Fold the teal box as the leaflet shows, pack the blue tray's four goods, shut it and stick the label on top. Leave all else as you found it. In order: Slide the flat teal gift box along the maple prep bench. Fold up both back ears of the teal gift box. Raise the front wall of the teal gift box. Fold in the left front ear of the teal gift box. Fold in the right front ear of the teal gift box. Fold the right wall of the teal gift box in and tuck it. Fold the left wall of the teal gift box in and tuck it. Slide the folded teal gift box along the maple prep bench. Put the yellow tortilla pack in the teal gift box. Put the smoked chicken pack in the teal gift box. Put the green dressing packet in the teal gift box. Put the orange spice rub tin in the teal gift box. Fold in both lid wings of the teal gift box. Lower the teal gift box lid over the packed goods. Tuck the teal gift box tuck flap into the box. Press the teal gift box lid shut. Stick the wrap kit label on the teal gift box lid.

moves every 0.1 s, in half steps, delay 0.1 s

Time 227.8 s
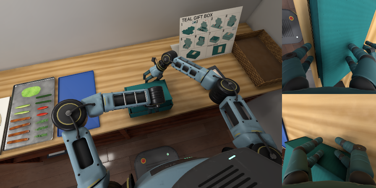C565 R505689365452587489582549530028t519478631i519522631m481522631r481478631e583631315 L506674321495596527479472594082t518551631i519453631m481453631r481551631e440599280

L503520484508500502500t500493500i500508500m500508500r500489500
L503522484508500502500t500494500
L503524486508500502500i500503500m500503500r500493500
L502526490506500502500t500502500i500493500m500493500r500501500
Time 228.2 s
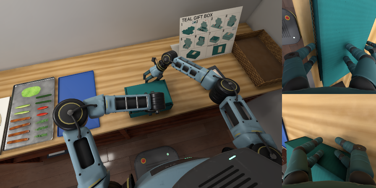C565 R505689365452587489582549530028t519478631i519522631m481522631r481478631e583631315 L506678319494594533480466592067t518545631i519462631m481462631r481544631e442599280

L502524492506500502500i500491500m500491500r500503500
L502524494506500502500t500504500i500491500m500491500
R500490502 L500520496i500494500m500494500r500502501
R500472508 L500518498
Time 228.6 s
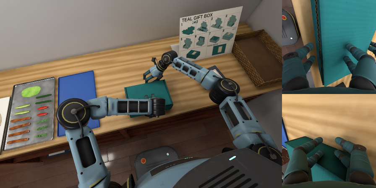C565 R505689365452587489582549530028t519478631i519522631m481522631r481478631e583631315 L507682318493593537480463591079t518548631i519453631m481453632r481548631e443601281

R509454514500508500500
R525446513500518500500 Li500498500m500498500r500501500
R545442510498530498500 L500496500
R558440509496538498500 L500482498
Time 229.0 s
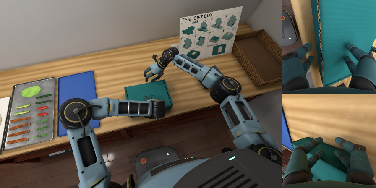C565 R507682367451587492583549525028t519478631i519522631m481522631r481478631e587627315 L507683318493593537480462590081t518549631i519452632m481452632r481548632e443601281

R568436507496544496500 L494464498r500501500
R570436507496546496500 L484448497t500502500i500498499m500498499r500502499
R570436505496546498500 L460442496498500500500
R570438505498546502500e575462482 L432446493494500500500i500499500r500502500
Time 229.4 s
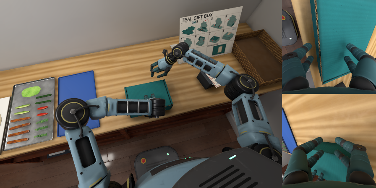C565 R520670370452588504588548499028t519478631i519522631m481522631r481478631e602622314 L504676318493593536480463591084t518550631i519450631m481450631r481550631e439598279

R568446501502546506500e579468476 L404454492492500498500r500501500
R564456495506544510500e581478470 L385460489490500498500
R560464489509542516500 L375460488490500498500
R555470485513540519500 L371460488490500498500
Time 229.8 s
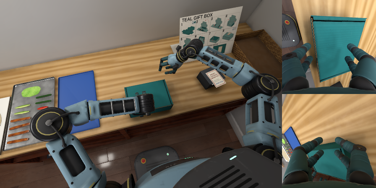C565 R531662370451585520582553478028t519478631i519522631m481522631r481478631e616617309 L487669316494595532480468592085t518551631i519450631m481449631r481551631e424595266

R555474483513540521500 L371460488490500498500e423504403
R555476483515540521500 L371460488490500498500e433508403
R555480483515538521500 L373462490490500500500
R557486483515538519500 L379464490490498500500
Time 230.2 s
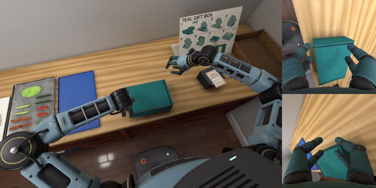C565 R540658368448576539568565465028t519478631i519522631m481522631r481478631e630617300 L465662315496596526480473594085t518551631i519450631m481449631r481551631e411597249

R557496483515538519500 L391468491490498500500
R559504485515540519500 L406470492
R561512485515540521500 L424476494494500500500
R561520483515540521500 L442482495
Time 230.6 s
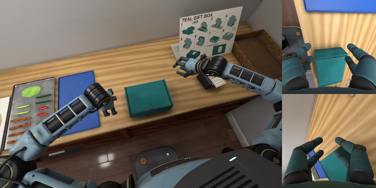C565 R549657367450567555553574458028t519478631i519522631m481522631r481478631e640618290 L450657313496597522479477595085t518551631i519450631m481449631r481551631e406600239

R561526483515538521500 L462488496496500500500
R559530483515536519500
R555530485515534517500 L492496498
R547526486513530515500
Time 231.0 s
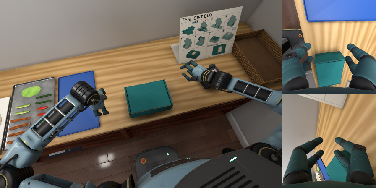C565 R559661365456555571533583456028t519478631i519522631m481522631r481478631e646620280 L444656313497598520479479596085t518551631i519450631m481449631r481551631e406601236

R537520488511524514500
R530514491506518510500
R520510495504512506500
hold
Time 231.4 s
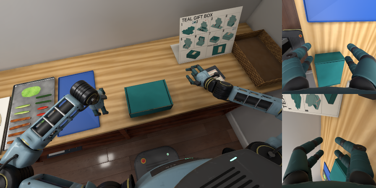C565 R566665363463548579521588457028t519478631i519522631m481522631r481478631e648620276 L444655313496598520479479596085t518551631i519450631m481449631r481551631e406601236

hold
hold
hold
B498497500
B493489500
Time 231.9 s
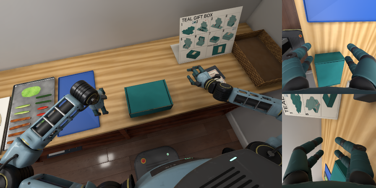C565 R567665363464548580520588457028t519478631i519522631m481522631r481478631e648620276 L444656313496598520479479596085t518551631i519450631m481449631r481551631e406601236

R502498496 B486478500
B479466500
B473456500
B468449500
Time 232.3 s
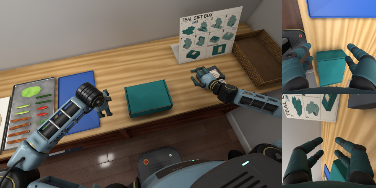C565 R577665359464548580520588457028t519478631i519522631m481522631r481478631e662620271 L454656309497598520479480596085t518551631i519450631m481449631r481551631e420601232

B465445499
B465445499
B467447500
B470452500
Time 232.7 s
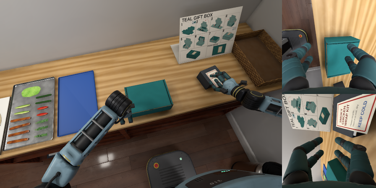C565 R604665351464547580519588457028t519478631i519522631m481522631r481478631e687620263 L480655301496598520479479596085t518551631i519450631m481449631r481551631e445601223

B475459500
B481470500
L494502498 B488481500
hold
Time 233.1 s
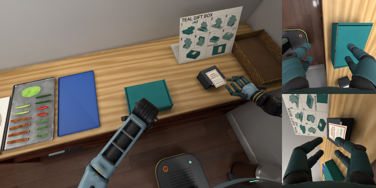C565 R622665345464547580519588457028t519478631i519522631m481522631r481478631e702620258 L498655295496598520479479596085t518551631i519450631m481449631r481551631e460601218

hold
hold
hold
hold
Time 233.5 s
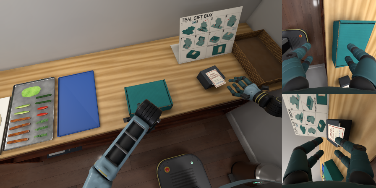C565 R621665345464548580520588457028t519478631i519522631m481522631r481478631e702620258 L497656295497598520479480596085t518551631i519450631m481449631r481551631e460601218

hold
hold
hold
hold
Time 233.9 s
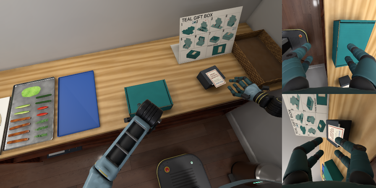C565 R622665345464548580519588457028t519478631i519522631m481522631r481478631e702620258 L499655295496598520479479596085t518551631i519450631m481449631r481551631e460601218

R492506498500498500500e496514502
R494512496e496526500
R496518498e496552492
R498520498e495558488
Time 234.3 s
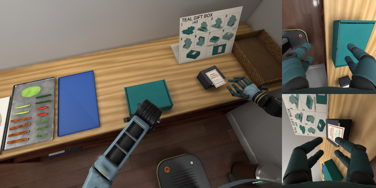C565 R621667345463548580520588457028t519478631i519522631m481522631r481478631e702624258 L498656295496598520479479596085t518551631i519450631m481449631r481551631e460601218

R500524500e493570482
R500540500e482608467
R500560502502502502500e466644450
R500572506e447656442
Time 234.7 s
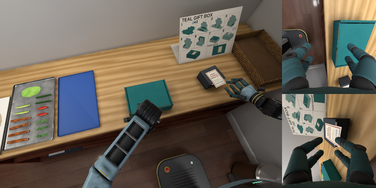C565 R619671345463548580520588457028t519478631i519522631m481522631r481478631e700639254 L498656295496598520479479596085t518551631i519450631m481449631r481551631e460601218

R499572514502504500500e438638451
R491552522e443596479
R485530529
R483510531
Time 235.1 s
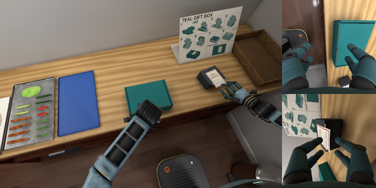C565 R619682348464547580519588457028t519478631i519522631m481522631r481478631e691658248 L498656295496598520479479596085t518551631i519450631m481449631r481551631e460601218

R485500529
R491498518
hold
hold
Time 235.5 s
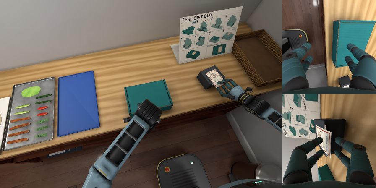C565 R617683353464547581520588457028t519478631i519522631m481522631r481478631e688660251 L498656295496598520479479596085t518551631i519450631m481449631r481551631e460601218

R500498498
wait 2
Rt500506500i500495500m500495500r500505500
hold
Ri500495500r500506500
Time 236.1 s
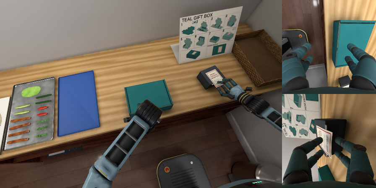C565 R616683353464547581519588457021t519482631i519519631m481519631r481481631e688660251 L498656295496598520479479596085t518551631i519450631m481449631r481551631e460601218

Rt500506500i500495500m500495500r500506500
Rt500506500i500495500m500495500r500505500
Rt500506500i500495500r500506500
Rt500506500i500495500m500495500r500506500
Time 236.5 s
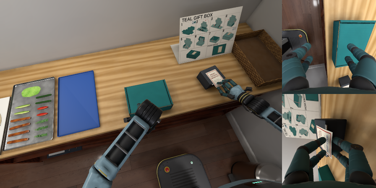C565 R616683353464547581519588457009t519489631i519514631m481514631r481487631e688660251 L498656295496598520479479596085t518551631i519450631m481449631r481551631e460601218

Rt500506500i500495500m500495500r500506500
Rt500506500i500495500m500495500r500506500
Ri500495500m500495500r500506500
Rt500501499i500494499m500495500
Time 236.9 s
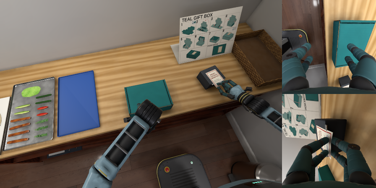C565 R617683353464547581519588457000t519493632i519510632m481510631r481492631e688660251 L498656295496598520479479596085t518551631i519450631m481449631r481551631e460601218

Rt500503498i500497498m500498499r500503498
Rt500508496i500492496m500492496r500509495
Rt500512495i500487494m500487493r500514492
R500500498t500513494i500485492m500485492r500516491
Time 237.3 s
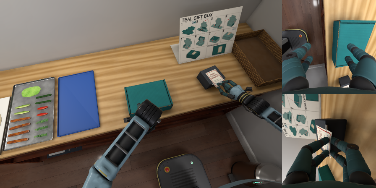C565 R616683353464547581519588457000t519494631i519508631m481508631r481494631e688660251 L498656295496598520479479596085t518551631i519450631m481449631r481551631e460601218

hold
Rt500511495r500515492
Ri500486493
R500498498
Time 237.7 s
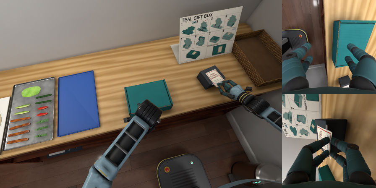C565 R616683353464547581519588457000t519495631i519507630m481507630r481495630e687660251 L498656295496598520479479596085t518551631i519450631m481449631r481551631e460601218

R500492498
R500482502
R498470506
R495458512
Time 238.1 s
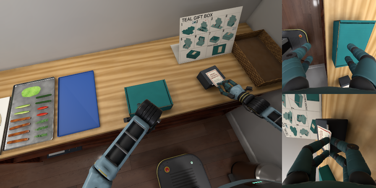C565 R616681353464547581519588457000t519496631i519507630m481507630r481495630e688659252 L498656295496598520479479596085t518551631i519450631m481449631r481551631e460601218

R491448520
R487442529
R486438533
R485436531
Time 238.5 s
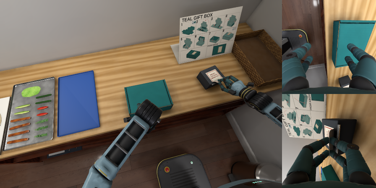C565 R614673357464547580519588457000t519496631i519507630m481507630r481495630e686658258 L498656295496598520479480596085t518551631i519450631m481449631r481551631e460601218

R486438533
R485434531
R489422525
R482412509
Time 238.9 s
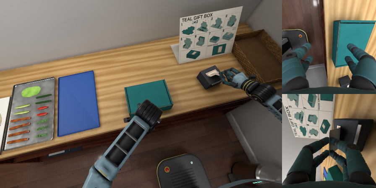C565 R612661364464547580519588457000t519496631i519507630m481506630r481495630e682656266 L498656295496598520479479596085t518551631i519450631m481449631r481551631e460601218

R461416486500502500500
R432432465498506500500
R403460448496508500500
R383480441496508498500
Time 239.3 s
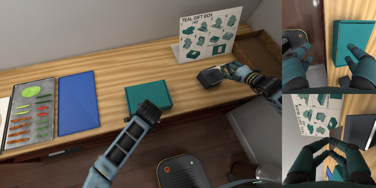C565 R605650361466548581519588456000t519496631i519507630m481506630r481495630e675656273 L498656295496598520479479596085t518551631i519450631m481449631r481551631e460601218

R375496438496508498500e416510546
R371498438496508498500e431468563
R373500436494508500500e444430577
R377500438494508498500e438414581
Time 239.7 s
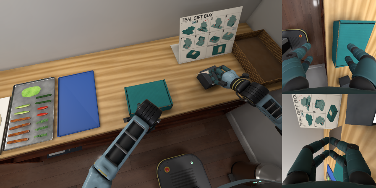C565 R580648349471551581517586452000t519496631i519507630m481506630r481495630e662653282 L498656295496598520479479596085t518551631i519450631m481449631r481551631e460601218

R381502437494508498500e419420570
R379502440494508498500e396436555
R377500438494508498500e382448540
R377500438494508498500e375444530
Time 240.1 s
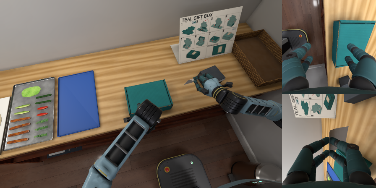C565 R562649341475553581515585449000t519496631i519507630m481506630r481495630e646641293 L498656295496598520479479596085t518551631i519450631m481449631r481551631e460601218

R383500439494508498500e377436520
R391500443494508498500e386426511
R408498450e400426503
R424498460496504500500e418434496
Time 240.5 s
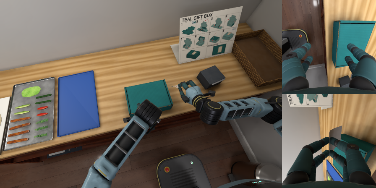C565 R542649331480556581514583446000t519496631i519507630m481506630r481495630e626630295 L498656295496598520479479596085t518551631i519450631m481449631r481551631e460601218

R444498469e438446493
R461498478498502500500e456460492
R479498487
hold
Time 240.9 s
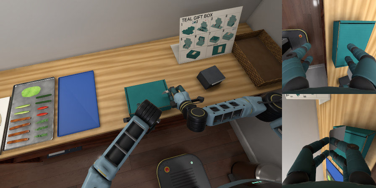C565 R532649326482557580513582445000t519496631i519507630m481506630r481495630e617622294 L498656295496598520479479596085t518551631i519450631m481449631r481551631e460601218

hold
hold
hold
hold
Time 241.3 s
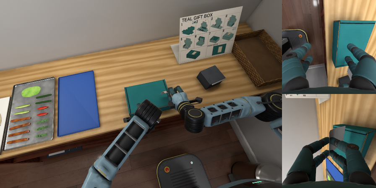C565 R532649325482557580513582444000t519496631i519507630m481506630r481495630e617622294 L498656295496598520479479596085t518551631i519450631m481449631r481551631e460601218

B501502500
B507511500
B515525499
Rt500511494m500488494 B523538499
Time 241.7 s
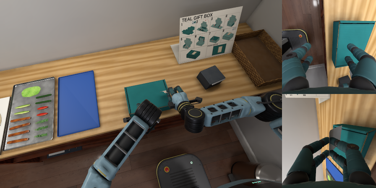C565 R530649326482557580513582445000t519496631i519507630m481506630r481495630e612622295 L496655295496598521480479596085t518551631i519450631m481449631r481551631e455601220

B527546499
B528547499
B525542499
B519531500
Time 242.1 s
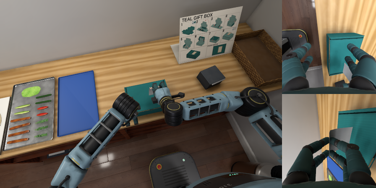C565 R508650333483557580513582444000t519496631i519507630m481506630r481495630e592622302 L474656303497598520480480596085t518551631i519450631m481449631r481551631e435601227

B510517500
hold
hold
hold
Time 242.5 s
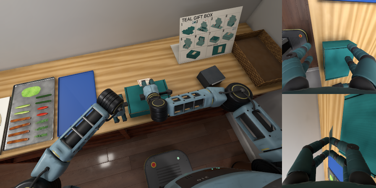C565 R503649335482557580513582444000t519496631i519507630m481506630r481495630e588622303 L469655304496598520480479596085t518551631i519450631m481449631r481551631e430600228

hold
hold
hold
hold
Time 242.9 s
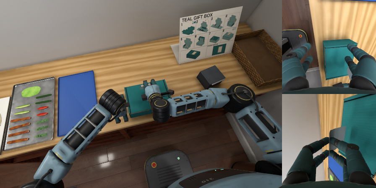C565 R502650335483557580513582444000t519496631i519507630m481506630r481495630e587622303 L468656305497598520480480596085t518551631i519450631m481449631r481551631e430601228

hold
hold
hold
hold
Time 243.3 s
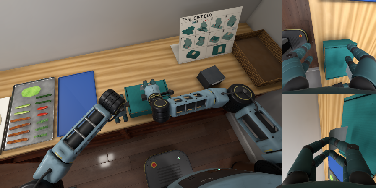C565 R502649335482557580513582444000t519496631i519507630m481506630r481495630e587622303 L469656304496598520480479596085t518551631i519450631m481449631r481551631e430601228

R504516498e504494502 L507504512498500494500
R508534496e502490502 L515510525497502486500
R510546496e502490502 L524518543495502476500
R508546496e498488500 L527524555493502470500
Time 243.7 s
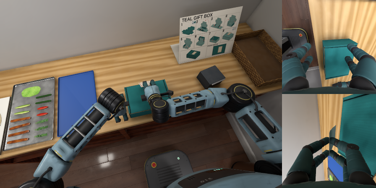C565 R503654335482557580513582445000t519496631i519507630m481506630r481495630e588621303 L470657308503598518479483596085t518551631i519450631m481449631r481551631e431601231

R506544492498500500500e498486500 L531530569492502464500
R505542486496500500500e492482498 L536534576492504458500
R507540476494500500500e494494498 L538538580492504456500
R509538470494500500500e494500498 L538538578492502458500
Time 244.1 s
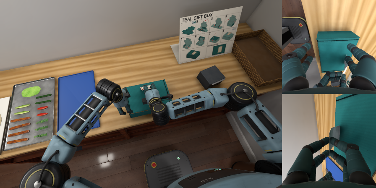C565 R503661333482558580513581443000t519496631i519507630m481506630r481495630e587618303 L476663320525596512478493597085t518551631i519450631m481449631r481551631e435603242

R510538463492500498500e496514498 L537546562494502466500
R510536463492500498500 L534554544497502476500
R510538465490500496500 L527554525
R510540467488500497500 L519550511
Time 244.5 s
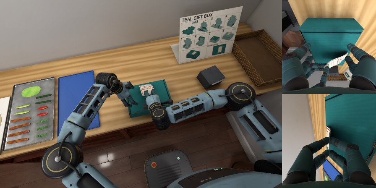C565 R504667328483561577513579440000t519496631i519507630m481506630r481495630e587621303 L481670329540591508479500598085t518551631i519450631m481449631r481551631e440609251

R509538472488500499500 L510542502
R507534478490500498500 L506534498
R505522484 L504522496
hold
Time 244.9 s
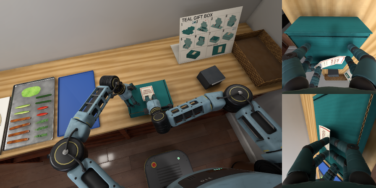C565 R505674323484566573514575435000t519496631i519507630m481506630r481495630e587624303 L483677330541591510479499598085t518551630i519450631m481449631r481551631e440611252

Lt501499501
Li500499500
hold
hold
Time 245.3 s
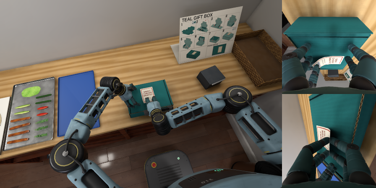C565 R505675322484567573515575435000t519496631i519507630m481506630r481495630e587624303 L483677330540591511479498598085t518551631i519450631m481449631r481551631e440611252

L502512500496500498500t501498501
hold
R502500506
hold
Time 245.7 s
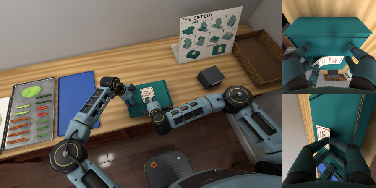C565 R505675322484567573515575435000t519496631i519507630m481506630r481495630e587624303 L483677330540591511479498598085t518551631i519449631m481449631r481551631e440611252

Lt502499501
R504500502
hold
L502512498i500501500
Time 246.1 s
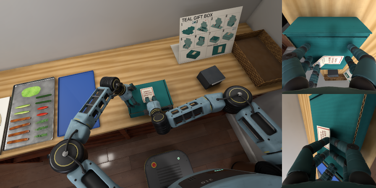C565 R505675323484567573515575435000t519496631i519507630m481506630r481495630e587624303 L483676330540591511479497598085t518550631i519449631m481449631r481551631e440611252

hold
R504500502496500498500
R502500502490500498500
R502500504482500497500 L502512498
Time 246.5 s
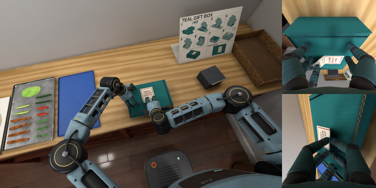C565 R505675323484567572515574434000t519496631i519507630m481506630r481495630e587624303 L483676330540591511479497598085t519551631i519449631m481449631r481551631e440611252

R502502506474502495500 Li500501500
R502502508468502494500
R502504508462500492500 Li500501500
R502504510457500490500
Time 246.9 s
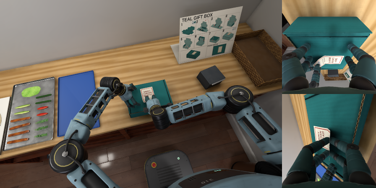C565 R505675323486578561516563424000t519496631i519507630m481507630r481495630e588624303 L483676330540591511479497598085t519551631i519449631m481449631r481551631e440611252

R503506512455500490500
R501506512455500490500
R501506512455500490500 Lt501498500
R501504512455500490500
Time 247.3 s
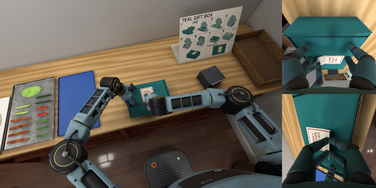C565 R505676324491591540520541411000t519496631i519507630m481507630r481495630e586625302 L483676330540591511479497598085t519551631i519450631m481449631r481551631e440611252

R503504512455500490500
R502502510458500492500 Lt501497500
R502502506462500494500
R502502506470500493500
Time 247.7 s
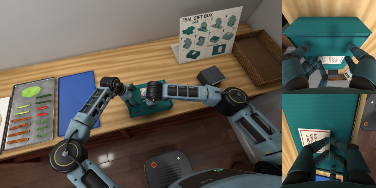C565 R505677326497599513522513403000t519496631i519507630m481507630r481495630e581625300 L483677330541591511479498598086t519551630i519449631m481449631r481551631e440611252

R502502504476500495500 Lt501497501
R502506504482500497500
R502512502
R504514500494500498500
